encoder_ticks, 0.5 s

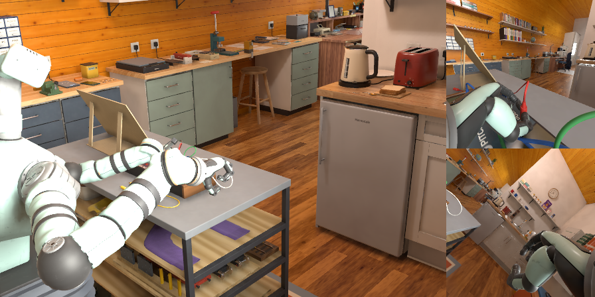R joints -47 71 72 132 89 -48 36, 389 -461 251, 50 1 -87, 87 0 50, 12, tips 14 22 90, 14 56 91, 6 37 62. L joints 58 13 -27 76 5 -97 149, 710 126 70, 73 -17 -66, -34 -93 -14, 2, tips 16 -28 91, 16 -47 92, 5 -38 52. Torso joints 191. Base. Camera -338 -1235 748, 64 68 -35, 72 -69 -4
1516,2857,2862,3549,3063,1507,2454,12,14,22,90,14,56,91,6,37,62,2705,2192,1737,2911,2110,940,3746,2,16,-28,91,16,-47,92,5,-38,52,191,0,0,2048

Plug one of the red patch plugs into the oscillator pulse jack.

1516,2860,2861,3548,3061,1507,2456,13,14,22,90,14,56,91,5,36,61,2702,2191,1729,2893,2100,957,3753,0,18,-50,77,19,-29,79,5,-38,52,191,0,0,2048
